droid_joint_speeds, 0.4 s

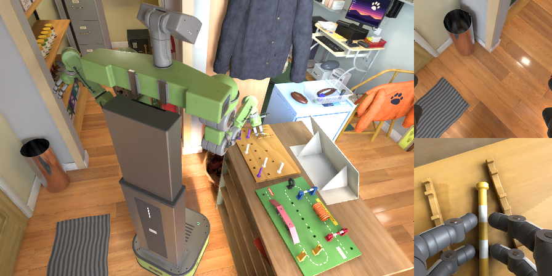R joints 3 7 44 46 126 102 -59, 604 -321 40, 18 -39 -90, -92 -40 -1, 10, tips 18 -13 146, 18 13 146, -18 15 146, -18 -17 146. L joints 84 -14 85 68 129 139 -146, 139 679 313, 8 49 -87, 99 -17 0, 126, tips 18 74 147, 18 -74 147, -18 -74 147, -18 74 147. Torso joints 749. Base. Camera -605 -420 1093, 67 25 -70, 41 -91 6

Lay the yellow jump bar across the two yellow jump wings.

[0.00, 0.01, 0.00, -0.01, 0.00, 0.00, 0.00, 1.00, 0.000, 0.013, 0.000, 0.000, -0.011, 0.000, 0.000, -0.009, 0.000, 0.000, 0.000, 0.000, 0.00, 0.00, 0.00, 0.00, 0.00, 0.00, 0.00, 0.00, 0.000, 0.000, 0.000, 0.000, 0.000, 0.000, 0.000, 0.000, 0.000, 0.000, 0.000, 0.000, 0.000, 0.000, 0.000, 0.000]
